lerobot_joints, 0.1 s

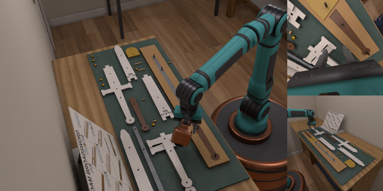R joints -34 1 100 0 80 -34, 557 339 92, -1 0 -100, -93 37 0, 47. Base. Camera 812 1183 1167, -7 -71 -70, -99 15 -5
{"j1.pos": -34.4, "j2.pos": 0.7, "j3.pos": 99.9, "j4.pos": -0.1, "j5.pos": 79.6, "j6.pos": -33.8, "grip.pos": 43, "forward.pos": 0.0, "left.pos": 0.0, "turn_left.pos": 0.0}

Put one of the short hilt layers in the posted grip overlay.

{"j1.pos": -34.4, "j2.pos": 2.2, "j3.pos": 98.2, "j4.pos": -0.2, "j5.pos": 79.4, "j6.pos": -10.7, "grip.pos": 43, "forward.pos": 0.0, "left.pos": 0.0, "turn_left.pos": 0.0}
